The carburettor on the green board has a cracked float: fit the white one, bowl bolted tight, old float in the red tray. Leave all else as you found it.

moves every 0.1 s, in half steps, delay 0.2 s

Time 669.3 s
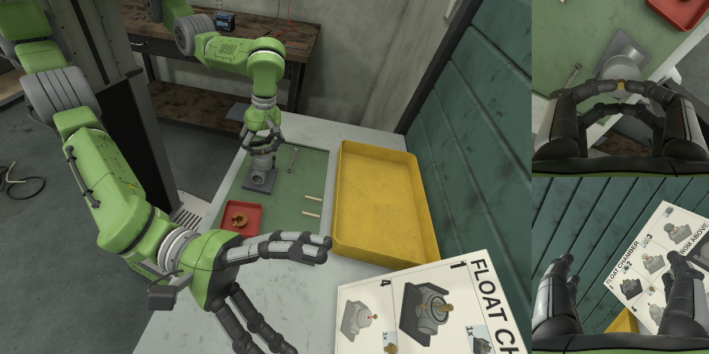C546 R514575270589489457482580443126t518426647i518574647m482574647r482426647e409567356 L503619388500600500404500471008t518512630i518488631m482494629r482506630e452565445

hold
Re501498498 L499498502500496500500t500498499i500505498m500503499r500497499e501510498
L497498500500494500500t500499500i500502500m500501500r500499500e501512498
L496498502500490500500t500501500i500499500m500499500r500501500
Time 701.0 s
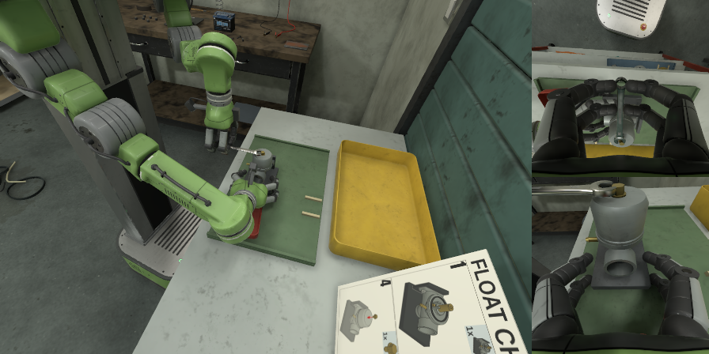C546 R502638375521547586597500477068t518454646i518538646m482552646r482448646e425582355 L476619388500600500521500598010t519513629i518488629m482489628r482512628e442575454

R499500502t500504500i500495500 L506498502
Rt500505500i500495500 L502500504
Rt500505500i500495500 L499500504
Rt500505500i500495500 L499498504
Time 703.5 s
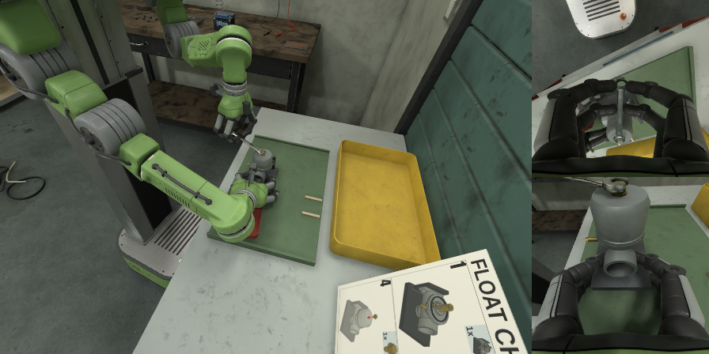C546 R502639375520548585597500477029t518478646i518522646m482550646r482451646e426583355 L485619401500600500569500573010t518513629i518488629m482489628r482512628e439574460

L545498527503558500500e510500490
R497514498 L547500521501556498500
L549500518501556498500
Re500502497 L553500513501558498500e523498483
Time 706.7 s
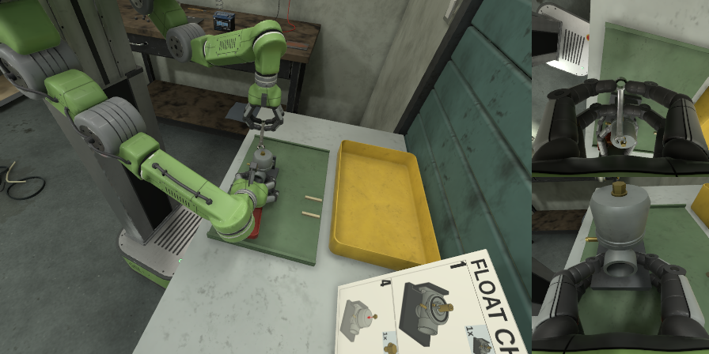C546 R502639375520548585597500477029t518478646i518522646m482550646r482451646e426582355 L502618414501600500600499499010t518513629i518488629m482489628r482512628e443575457

L411502452499402502500
L412502431499392502500e501520506
L424502412499388502500e518506483
L441500400500388503500e527494461
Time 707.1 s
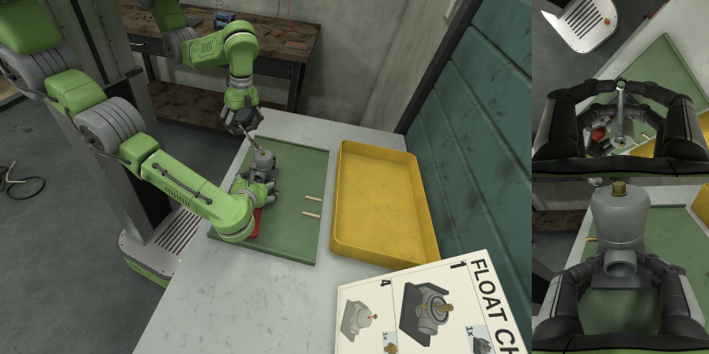C546 R502639375520548585597500477029t518478646i518522646m482550646r482451646e426582355 L485619408501600500582499557010t518513629i518488629m482489628r482512628e437579462

L463500397499396502500e531490443
L482498401498406503500e530490435
L497500415496422502500e526496437
L509500432497436500500e521496446
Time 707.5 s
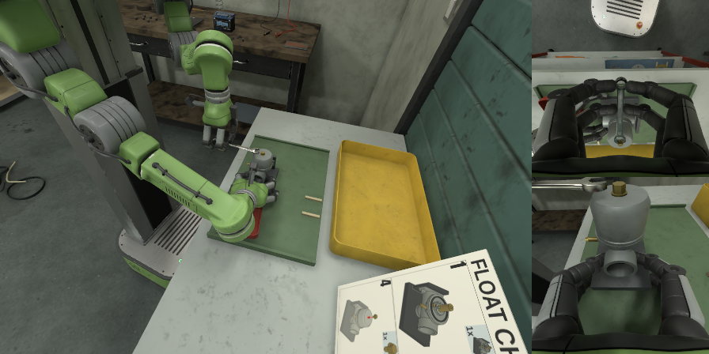C546 R502639375520548585597500477029t518478646i518522646m482550646r482451646e426581355 L474619388501600501520499598010t518513629i518488629m482489628r482512628e442579455

L515498451497452500500e516496459
L516498462497464500500
L511498478497480500500
L506500492500492500500t501492496r499486491
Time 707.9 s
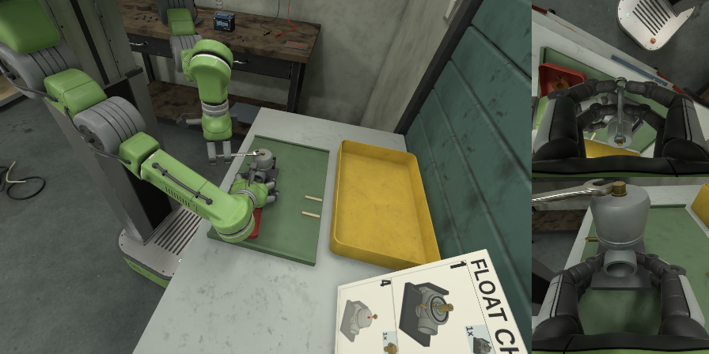C546 R502639375520548585597500477029t518478646i518522646m482550646r482451646e426581355 L476619376500600501477499597010t518513629i518488629m482489628r482512628e446577444

hold
hold
hold
L502500497498500499500
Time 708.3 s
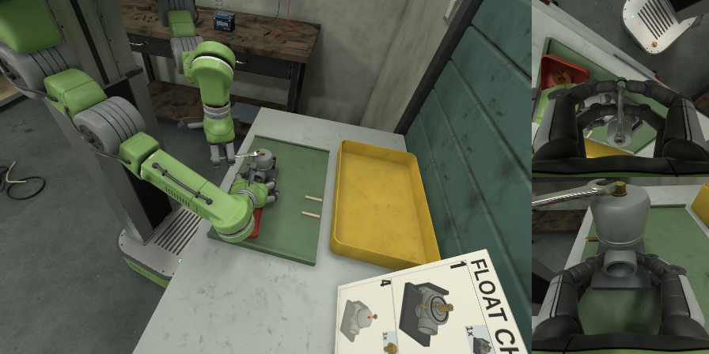C546 R502639375520548585597500477029t518478646i518522646m482550646r482451646e426581355 L476619374500600500471499596010t519513629i518488629m482489628r482512628e447578441

hold
hold
L500502500
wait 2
L501500498
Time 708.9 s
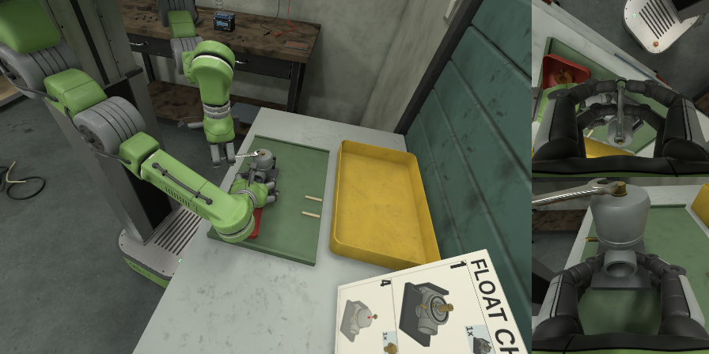C546 R502639375520548585597500477029t518478646i518522646m482550646r482451646e426581355 L477619374500600500471500596010t519513629i518488629m482489628r482512628e447578442

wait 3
L504502495
hold
L502502497
hold
hold
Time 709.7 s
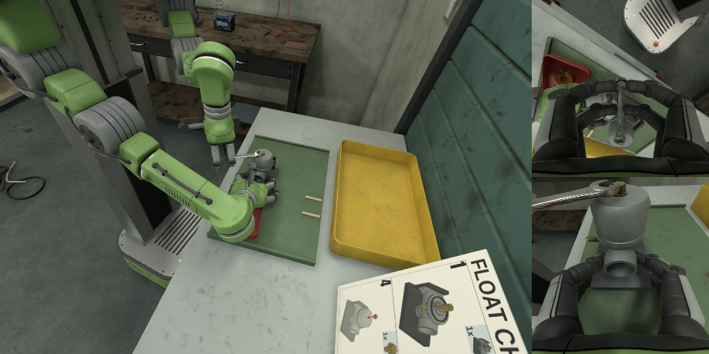C546 R502639375520548585597500477029t518478646i518522646m482550646r482451646e426581355 L477619374500600500471500596010t519513629i518488629m482489628r482512628e448578441

hold
L504500498
L506502499
L506502499
L506500499
L506500502
Lm500514490r499485490
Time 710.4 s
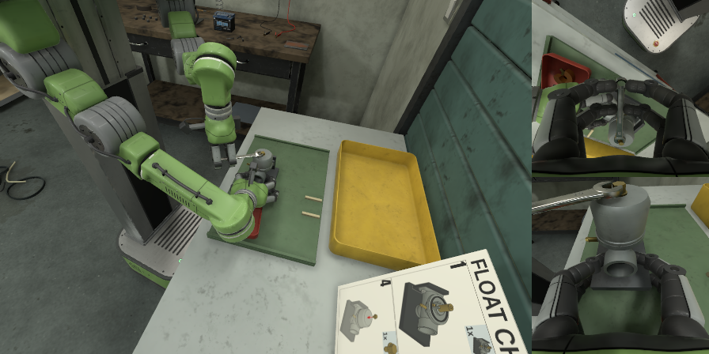C546 R502639375520548585597500477029t518478646i518522646m482550646r482451646e426581355 L477619374500600500471500596010t519513629i518488629m482489628r482512628e448578441

L503500502
L503500502
hold
L500502503
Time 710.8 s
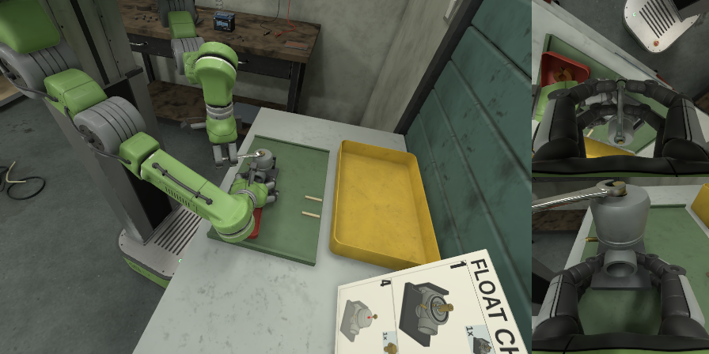C546 R502639375520548585597500477029t518478646i518522646m482550646r482451646e426581355 L478619374500600500471500596010t519513629i518488629m482489628r482512628e448578441

L503500502
L503500502
L506500502
L507502500
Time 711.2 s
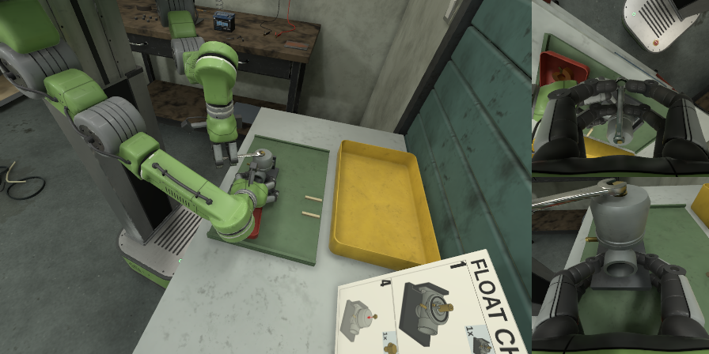C546 R502639375520548585597500477029t518478646i518522646m482550646r482451646e426581355 L478619375500600500472500596010t519513629i518488629m482489628r482511628e448578442

L507502500
L506500502
L504500501
hold
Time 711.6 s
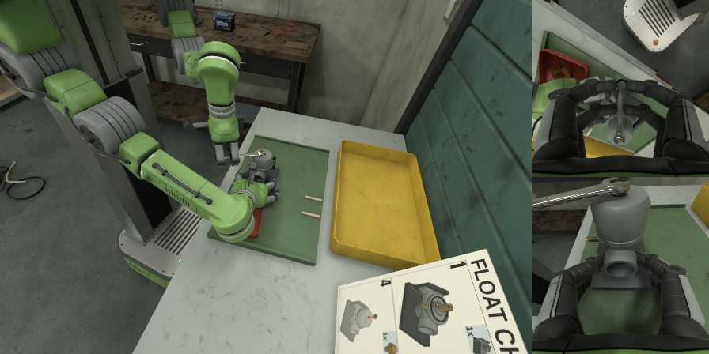C546 R502639375520548585597500477029t518478646i518522646m482550646r482451646e426581355 L479619375500600500471500596010t519513629i518488629m482489628r482512628e448578442

hold
L499500512502512501500
L496500525502526501500
L496500535500538500500
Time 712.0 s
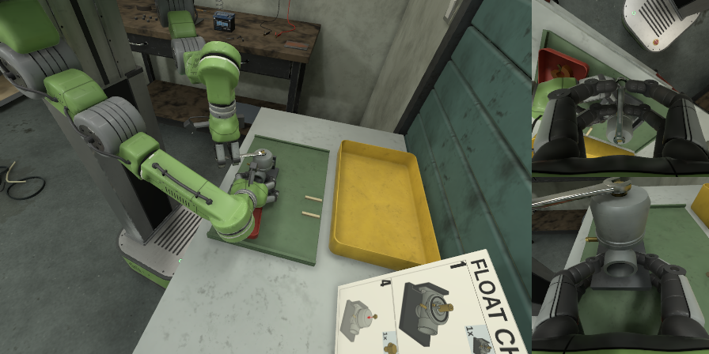C546 R502639375520548585597500477029t518478646i518522646m482550646r482451646e426581355 L480619376500600500472500596010t519513629i518488629m482489628r482512628e448578442

L496500545500546500500
L500500556500556500500
L507502560501562498500
L512502560501562498500
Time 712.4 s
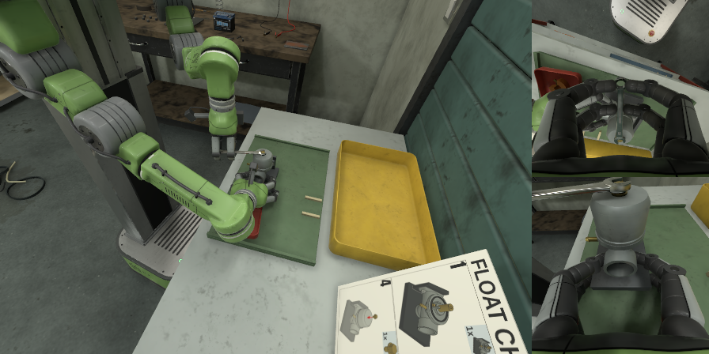C546 R502639375520548585597500477029t518478646i518522646m482550646r482451646e426581355 L478619383500600499500501600010t519513629i518487629m482489628r482511628e445577448

L519500557503560500500
L524500554503558500500
L528502552501556498500
L530502543501550498500e489500514
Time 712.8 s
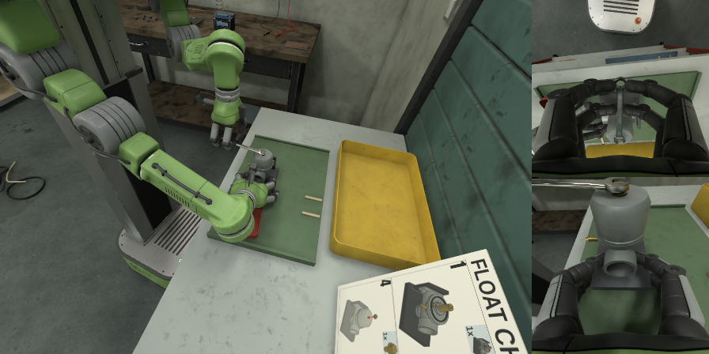C546 R502639375521548585597500477029t518478646i518522646m482550646r482451646e426581355 L481619394499600499541501591010t519512629i518487629m482488628r482511628e442575456

L529502537501544498500e494504508
L529500532501538498500e496498505
L528500526501532498500e498492503
L524502521502526497500e500498500
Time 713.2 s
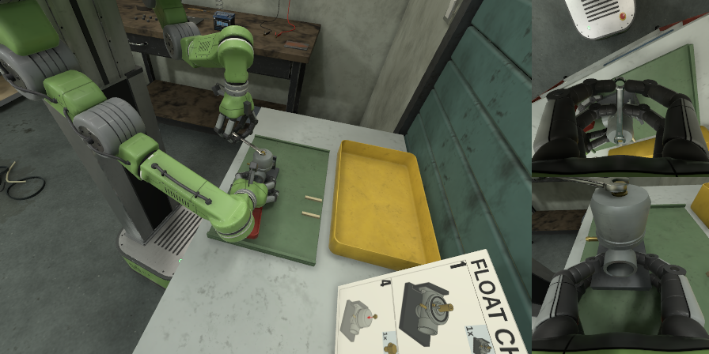C546 R502639375521548585597500476029t519478646i518522646m482550646r482451646e426582355 L485619401499600499569501572010t519512629i518486629m482488628r482511628e440574459

L524500518502522497500e500506500
L518500513501514498500i500518488e500508500
hold
Lm500516490
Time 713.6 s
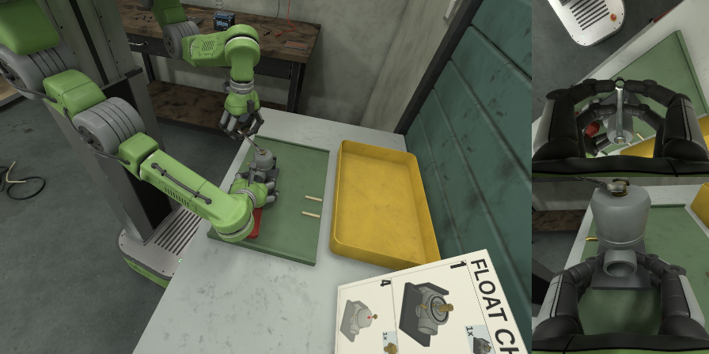C546 R502639375521548585597500476029t519478646i518522646m482550646r482451646e426582355 L489619404500600500580500560010t519511629i518486629m482488628r482511628e439574459

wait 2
L503500502500496500500
L497500498500488500500
L490502493500482500500
L487502490500482500500
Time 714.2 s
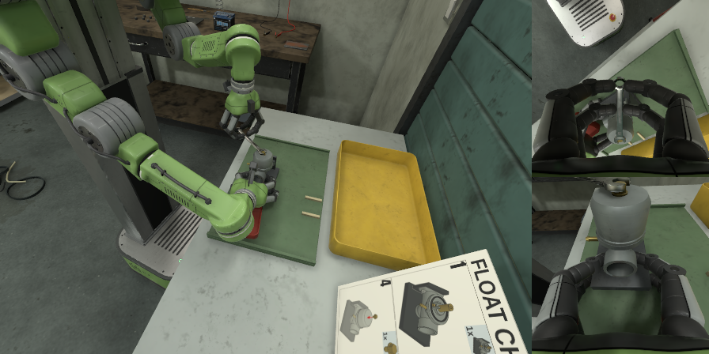C546 R502639375521548585597500476029t519478646i518522646m482550646r482451646e426582355 L489619404500600500580500560010t519511629i518486629m482488628r482511628e440575459

L490500493500488500500
L494500498i500517489
L494500501500498500500
L493502502
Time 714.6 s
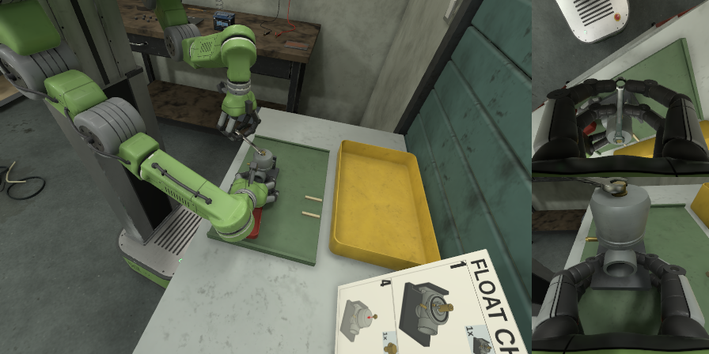C546 R502639375521548585597500476029t519478646i518522646m482550646r482451646e426582355 L486619402500600500573500569010t519513629i518487629m482488628r482511628e440576460

L493500502
L492500504
L492500504
L493502502
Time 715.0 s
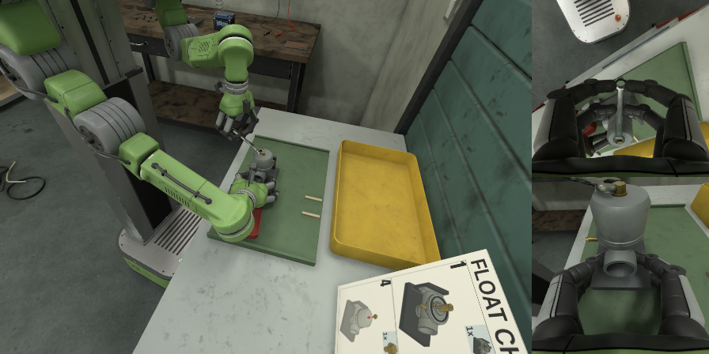C546 R502639375521548585597500476029t519478646i518522646m482550646r482451646e426582355 L485619403500600500572500569010t519513629i518487629m482488628r482511628e439576461

L497500500
hold
hold
hold
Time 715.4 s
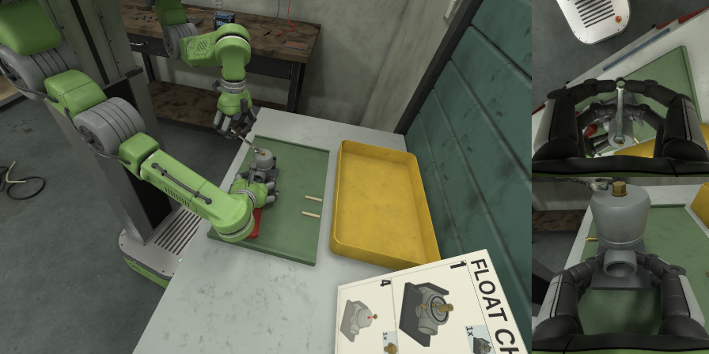C546 R502639375521548585597500476029t519478646i518522646m482550646r482451646e426582355 L483619404500600500572500569010t519513629i518487629m482488628r482511628e438576462

R497508498t500517494i500476490m500471498r500529497 L502480497500498500500
R497502498t500500499i500499500m500500501r500500501 L507464498500492500500
R497498498t500499500i500501500m500501500r500499500 L525468494500466500500
Rt500499500i500501500m500501500r500499500 L548484494500438500500
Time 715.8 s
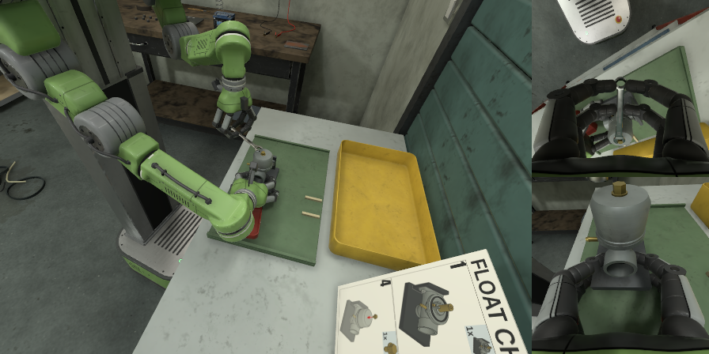C546 R502639375521548585597500476030t519477646i518523646m482550646r482451646e426582355 L483616404500600500572500570010t519513629i518487629m482488628r482511628e438575462

Rt500499500i500500499m500501500r500499500 L568492494500412500500
R497496498t500498500i500501499m500501500r500498500 L579496495500396500500e544502458
R493488482t500487500i500512499m500507500r500492500 L584498491501386498500e550494458
R488478463t500475500i500526499m500511501r500488500 L587500491500384497500e556492460
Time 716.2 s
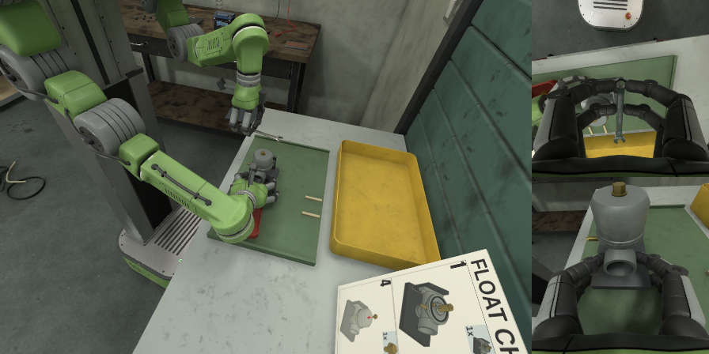C546 R502639375521547586597500476036t519474646i518526647m482553646r482448646e425582355 L495613402499600500531500595010t519513629i518487629m482489628r482511628e443574456

R485468443t500475500i500529499m500515501r500485500 L590500491500382497500e560496460
R482458431t500481500i500522500m500514500r500486500 L589500492500382497500e565500461
R482446431i500510500m500508500r500492500 L589502492500382497500e565502464
R482438434m500501500r500499500e505472471 L584510491500388497500e561506469
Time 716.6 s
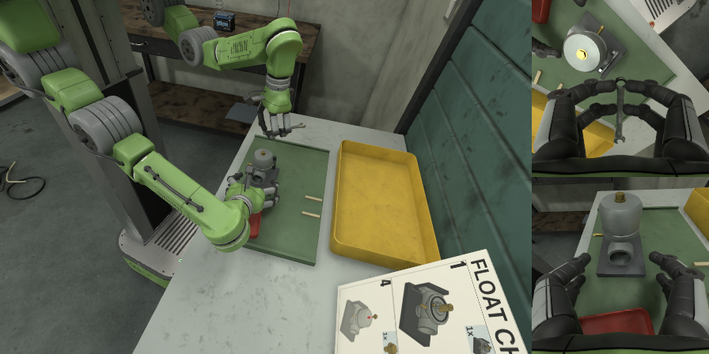C546 R500634366521547586597500476088t519448646i518552646m482567647r482433647e425579353 L513613400499600501450499587010t519513629i518487629m482489628r482511628e454573447

R485434443m500497500r500503500e505470474 L561544496498418496500e536508482
R488434450m500496500r500504500 L537580498498450496500
R491444463m500496500r500504500 L513602500498478496500
R489460474m500496500r500504500 L502604501
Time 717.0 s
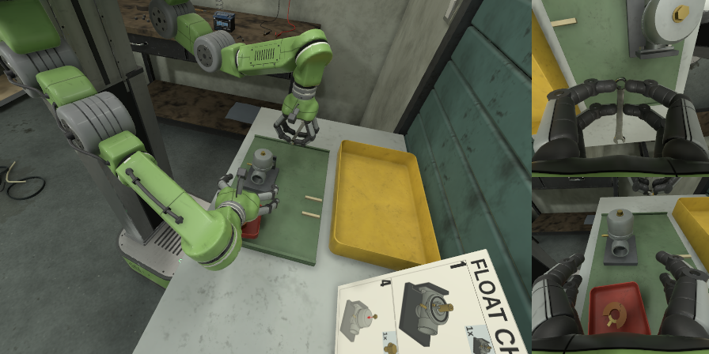C546 R497621353521547586597500476100t519442646i518558646m482570647r482430647e425574347 L528619399499600501407498536010t519513629i518487629m482489628r482511628e466573441

R494478488m500496500r500504500 L496590502
Rm500496500r500504500 L496572502
Rm500496500r500504500 L497554500498500499500
Rm500496500r500504500 L498536499
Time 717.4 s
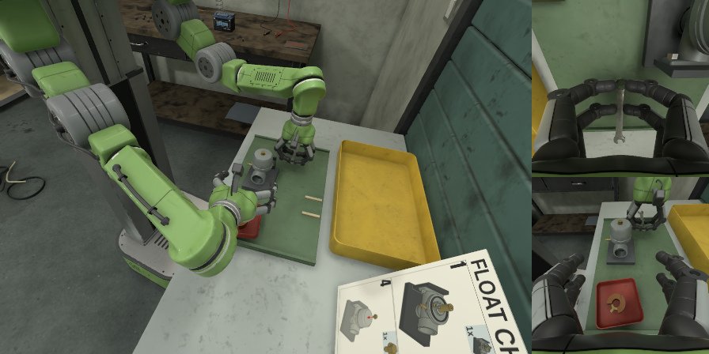C546 R496614348521547586597500476100t519442646i518558646m482564647r482436647e426568345 L529639399499600501405499530010t519513629i518487629m482489628r482511628e466581441

Rm500496500r500504500 L498520499
L497512500
Rr500502500 Le497526500
Le500522500
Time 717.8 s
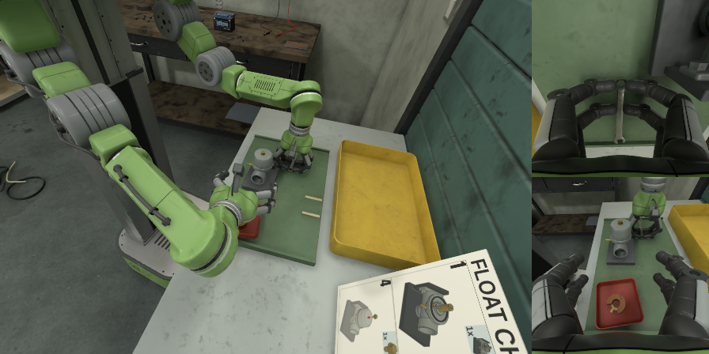C546 R496614348521547586597500477100t519442647i518558646m482559647r482440647e426568344 L529646398499600500404499529010t519513629i518487629m482489628r482511628e466584442

hold
hold
L498498503t500494496i500513492m500511493r500489493
Lt500498499i500505498m500504498r500496498
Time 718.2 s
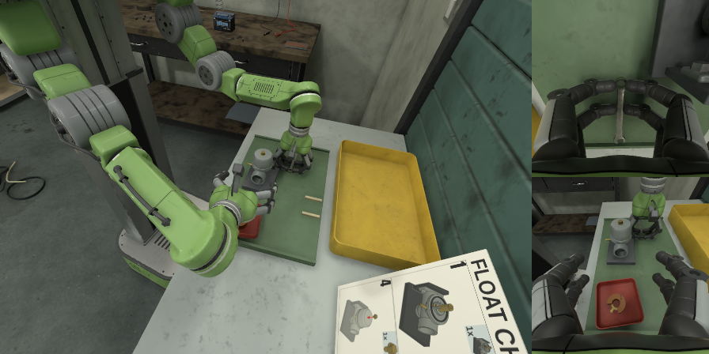C546 R496614348521547586597500477100t519442647i518558646m482559647r482442647e426569344 L529646398500600500404500530010t519513629i518487629m482489628r482511628e465587442

Lt500501500i500499500m500499500r500501500
Lt500501500
Lt500502500i500498500m500497500r500502500
Lt500502500i500498500m500497500r500503500
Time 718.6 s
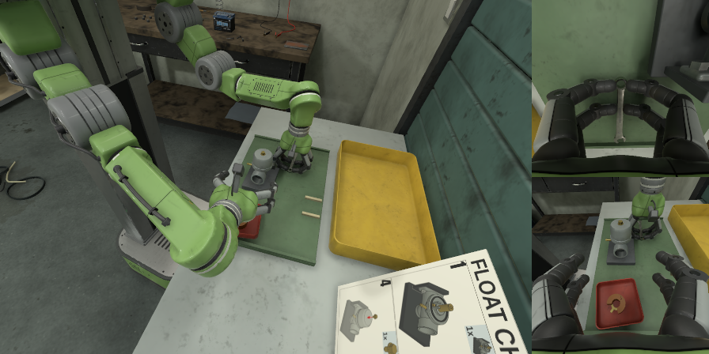C546 R496614348521547586597500477100t519442647i518558646m482559647r482442647e426569344 L529646399500600500405500530012t519514630i518486630m482489628r482512628e465587442

Lt500502500i500498500
Lt500502500m500498501r500503501
Li500498501m500498502
Lt500501501m500497502r500503502
hold
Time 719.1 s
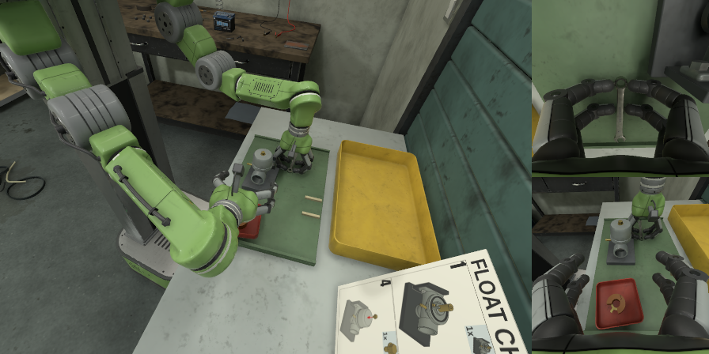C546 R496614348521547586597500477100t519442647i518558646m482559647r482442647e426569344 L529646399500600500405500530017t519517630i518484630m482485629r482515629e465587442

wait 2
Lt499500500
L496498502
hold
L498498503
hold
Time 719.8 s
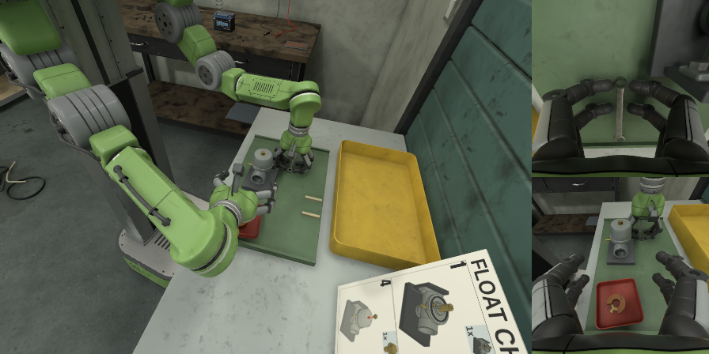C546 R496614348521547586597500477100t519442647i518558646m482559647r482442647e426569344 L529646399500600500405500530019t518518631i518483630m482483630r482517630e465587442

hold
L499492502
L499486502
L499474502
L499462502
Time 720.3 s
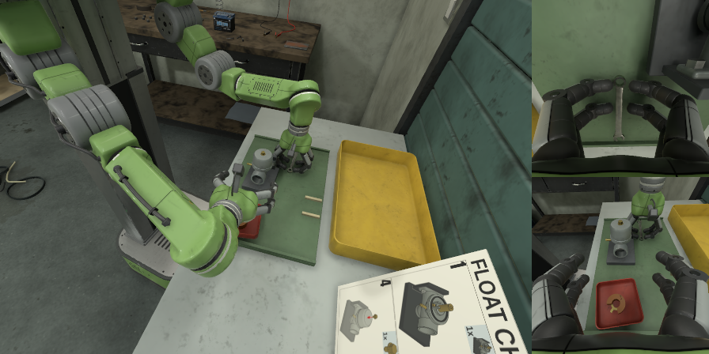C546 R496614348521547586597500477100t519442647i518558646m482559647r482442647e426569344 L529645399500600500405500530019t518518631i518483630m482483630r482517630e465587442

L500440500
L499420502
L497400500
L496388502502502501500
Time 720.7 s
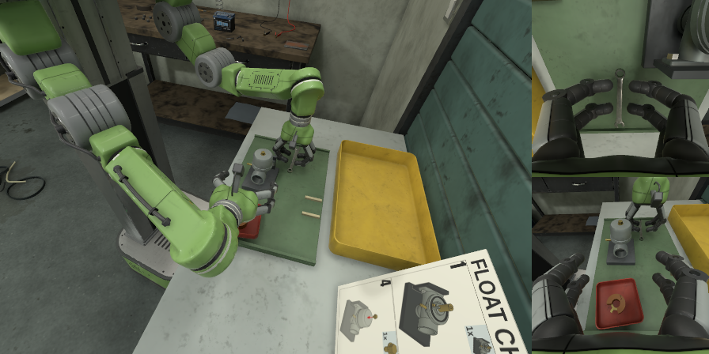C546 R496614348521547586597500477100t519442647i518558646m482559647r482442647e426569344 L529636399500600500405500530019t518518631i518483630m482483630r482517631e465585442

L487388508502512501500
L475398516502524501500
L461428525502536501500
L454454530502542501500
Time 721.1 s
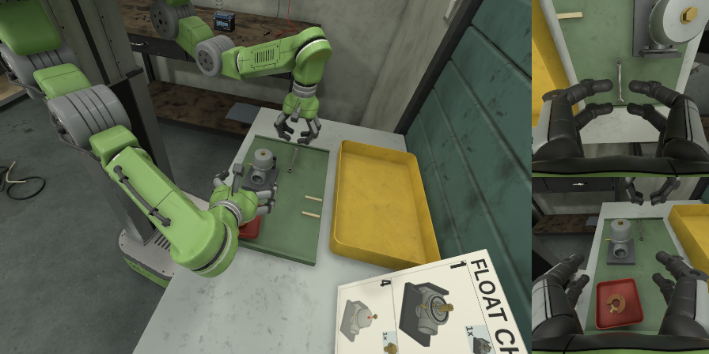C546 R496615348521547586597500477100t519442647i518558646m482559647r482442647e426569344 L528614400501600500406501535019t518518631i518483630m482483630r482518631e467576441

L459474527502536501500
L473484519500526503500
L484494511500514503500
L494498505502506501500
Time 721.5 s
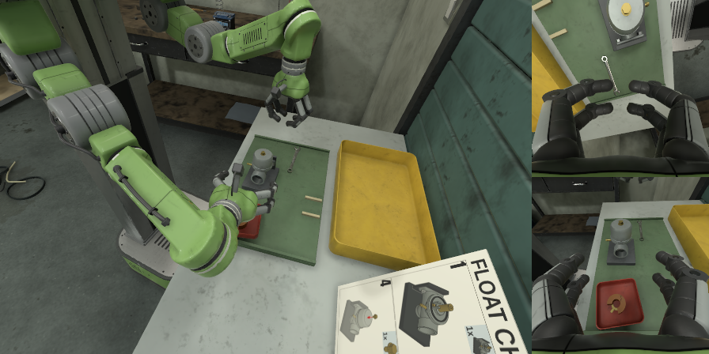C546 R496614348521547586597500477100t519442647i518558646m482559647r482442647e426569344 L520605405501600500418501557019t518518631i518483630m482483630r482518631e460569446

hold
hold
R497498500
hold
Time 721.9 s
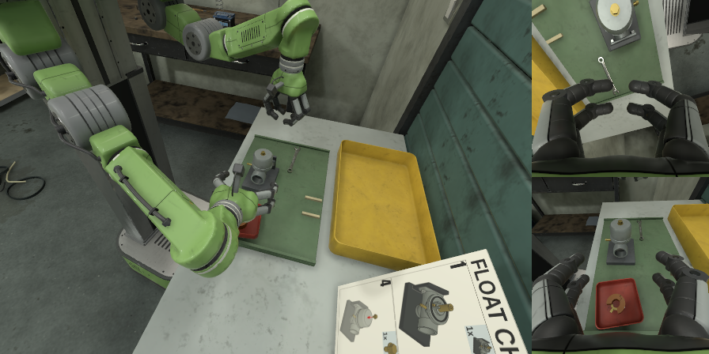C546 R496615348521547586597500477100t519442647i518558646m482559647r482442647e426569344 L519604406500600500421500561019t518518631i518483630m482483630r482518631e458567447

hold
hold
hold
hold
hold
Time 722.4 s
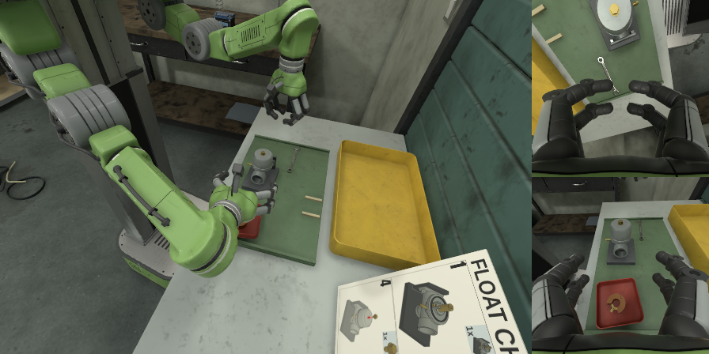C546 R496614348521547586597500477100t519442647i518558646m482559647r482442647e426569344 L519604406500600500421500561019t518518631i518483630m482483630r482518631e458567447

hold
hold
hold
hold
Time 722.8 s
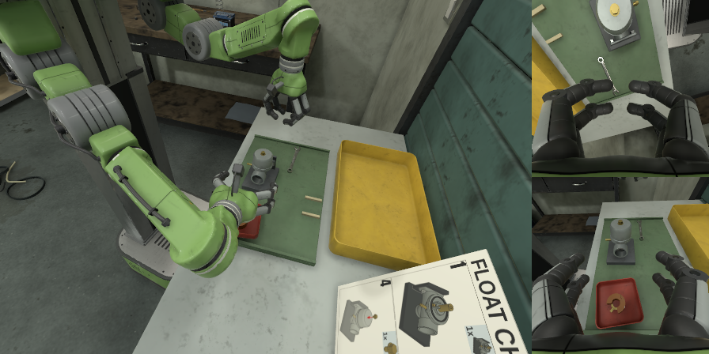C546 R496614348521547586597500477100t519442647i518558646m482559647r482442647e426569344 L519604406500600500421500561019t518518631i518483630m482483630r482518631e458567447

done
